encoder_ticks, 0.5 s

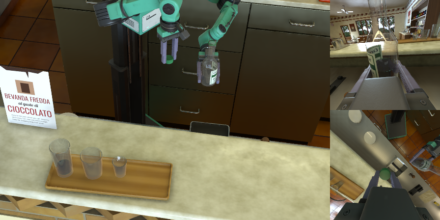R joints 137 48 -107 77 117 -115 -134, 468 -311 240, 0 0 -100, 27 96 0, 31. L joints 61 34 -72 106 -164 24 -129, 523 -128 50, 65 -75 -14, -75 -66 0, 63. Torso joints 932. Camera 1348 -1289 1328, -47 51 -72, 73 69 2
3611,2589,831,2918,3376,734,520,31,2741,2431,1228,3258,185,2321,579,63,932

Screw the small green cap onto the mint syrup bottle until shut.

3617,2323,825,2724,3484,744,332,22,2744,2431,1228,3261,188,2324,578,53,931
